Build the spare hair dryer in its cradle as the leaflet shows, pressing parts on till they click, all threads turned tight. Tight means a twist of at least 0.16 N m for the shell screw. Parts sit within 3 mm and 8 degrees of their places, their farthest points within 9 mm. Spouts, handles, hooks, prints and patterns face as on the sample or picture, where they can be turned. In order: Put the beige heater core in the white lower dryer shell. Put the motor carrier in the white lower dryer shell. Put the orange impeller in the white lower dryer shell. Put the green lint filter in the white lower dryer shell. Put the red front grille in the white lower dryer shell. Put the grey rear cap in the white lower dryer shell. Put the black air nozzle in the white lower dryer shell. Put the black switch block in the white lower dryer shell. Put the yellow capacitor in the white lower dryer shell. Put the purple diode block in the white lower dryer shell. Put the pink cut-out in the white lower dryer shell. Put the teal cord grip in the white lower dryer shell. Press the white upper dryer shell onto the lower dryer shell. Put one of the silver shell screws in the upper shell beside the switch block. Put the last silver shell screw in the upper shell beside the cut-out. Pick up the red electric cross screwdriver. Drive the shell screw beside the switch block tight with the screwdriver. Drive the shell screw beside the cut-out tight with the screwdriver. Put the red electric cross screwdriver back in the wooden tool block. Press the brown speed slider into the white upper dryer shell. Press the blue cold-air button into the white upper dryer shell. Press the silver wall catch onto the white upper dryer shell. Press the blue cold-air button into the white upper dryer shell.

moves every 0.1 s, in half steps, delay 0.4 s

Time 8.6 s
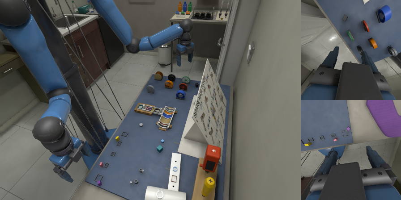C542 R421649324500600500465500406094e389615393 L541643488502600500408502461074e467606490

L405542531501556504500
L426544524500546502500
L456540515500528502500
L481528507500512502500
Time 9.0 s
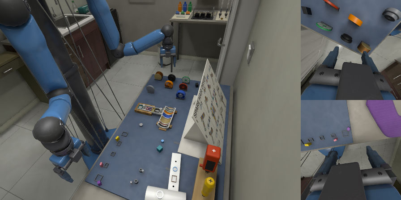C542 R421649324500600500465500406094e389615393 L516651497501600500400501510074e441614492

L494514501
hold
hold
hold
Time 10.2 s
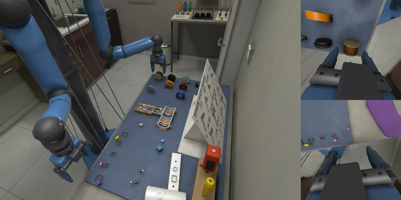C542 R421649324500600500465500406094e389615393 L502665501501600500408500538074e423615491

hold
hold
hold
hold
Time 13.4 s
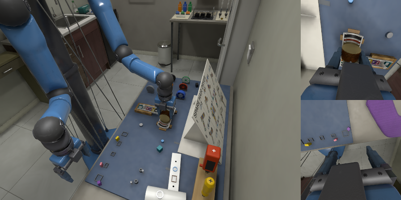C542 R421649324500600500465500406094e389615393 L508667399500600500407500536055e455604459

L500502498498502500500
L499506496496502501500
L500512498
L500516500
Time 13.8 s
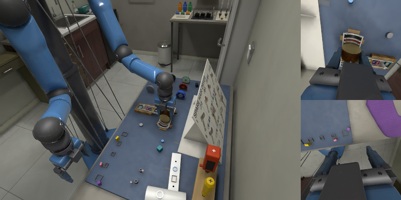C542 R421649323500600500465500406094e389615393 L508667399500600501407500536055e455604459

L500516500
L500516500
hold
hold
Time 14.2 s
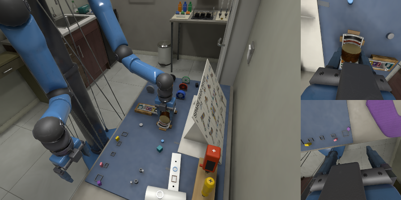C542 R421649324500600500465500406094e389615393 L508669398500600499407500537055e456604459

L500514498
hold
L500510498
L500502498
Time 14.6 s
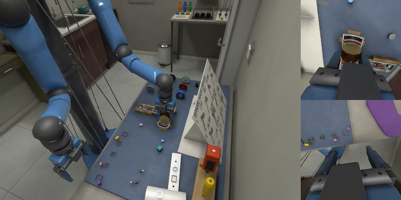C542 R420649324500600500465500406094e389615393 L508670399500600498407501536055e456604459

L500492498
L500484498
L500480498
L498488500
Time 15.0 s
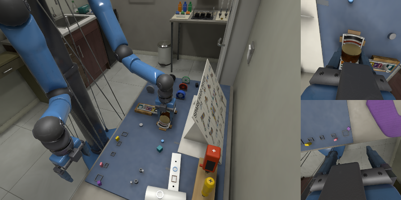C542 R420649324500600500465500406094e389615393 L508670399500600499407500536055e456604459

L499494502
hold
hold
hold
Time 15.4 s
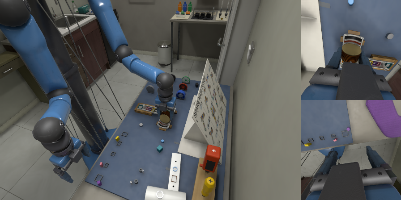C542 R421649323500600500465500406094e389615393 L508667398500600499407500537055e456604459

hold
hold
L500502500
L500506500498502500500
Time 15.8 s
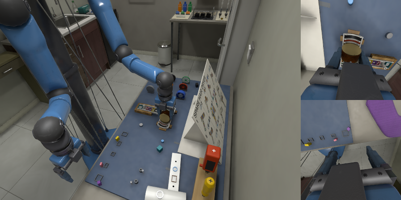C542 R421649324500600500465500406094e389615393 L508667398500600499407500537055e456604459

L500510500
L500514500
L500516500
L500516500
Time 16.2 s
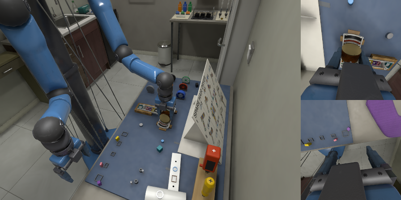C542 R421649324500600500465500406094e389615393 L508668398500600499407500537055e456604459

hold
hold
hold
hold
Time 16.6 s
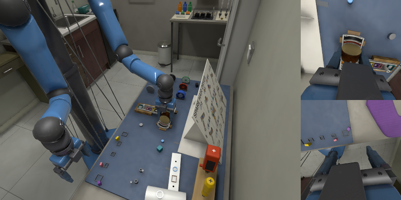C542 R421649324500600500465500406094e389615393 L508670398499600498407500537055e456604459

L500500500
L500490500
L500482500
L498482500
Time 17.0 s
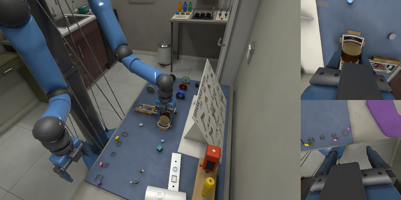C542 R420649324500600500465500406094e389615393 L508670398499600497407500537055e456604459

L498488500
hold
hold
hold
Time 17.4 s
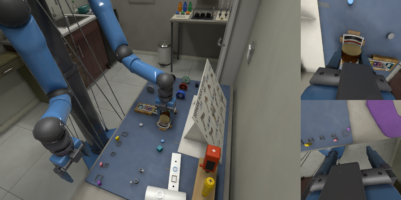C542 R421649323500600500465500406094e389615393 L508668398499600498407500537055e456604459

hold
hold
hold
L500502502502500500500
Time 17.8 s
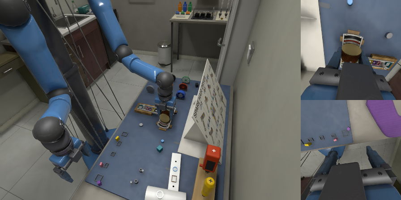C542 R421649324500600500465500406094e389615393 L508667398499600498407500537055e456604459

L500506502
L500510500
L500514500
L500516500
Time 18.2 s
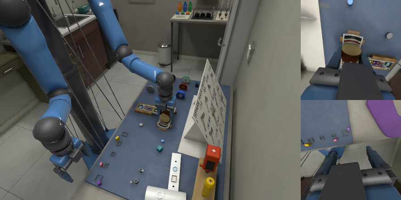C542 R421649324500600500465500406094e389615393 L508667398499600498407500537055e456604459

L500514500
L500510500
hold
hold
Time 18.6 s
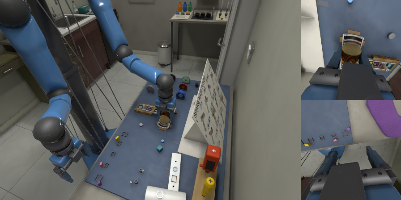C542 R421649324500600500465500406094e389615393 L508670398499600499407500537055e456604459

hold
L500498500506500499500
L500488500509498496500
L500484502513498493500
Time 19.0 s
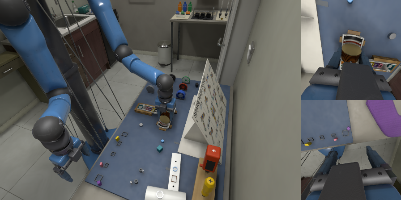C542 R420649324500600500465500406094e389615393 L508670398500600498407500538055e456604459

L501484504515500492500
L499490502511500495500
hold
hold
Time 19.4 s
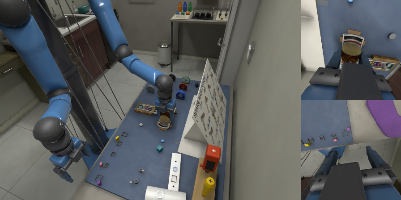C542 R421649323500600500465500406094e389615393 L508669398502600503407500537055e456604458

hold
hold
hold
hold
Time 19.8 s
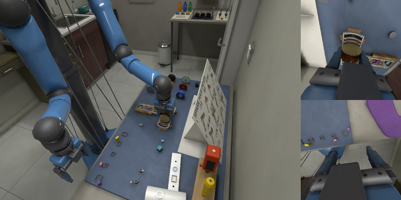C542 R421649324500600500465500406094e389615393 L508667399505599510407501537055e456603456

L500502500
L500506500502498501500
L500512502
L500516500
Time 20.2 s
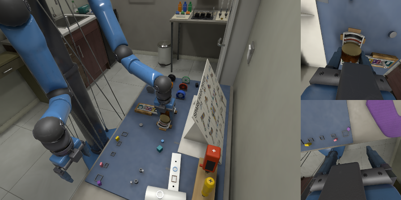C542 R421649324500600500465500406094e389615393 L508668399504599510407501537055e456603456

L500516500
L500514500
hold
L500502500
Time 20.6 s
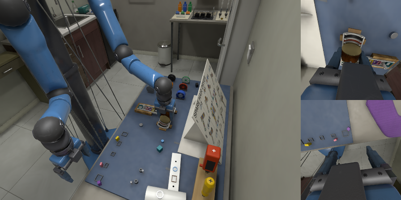C542 R421649324500600500465500406094e389615393 L508670399504599511407499536055e457602455

hold
hold
L500500500500500500510
L500500500500500500507
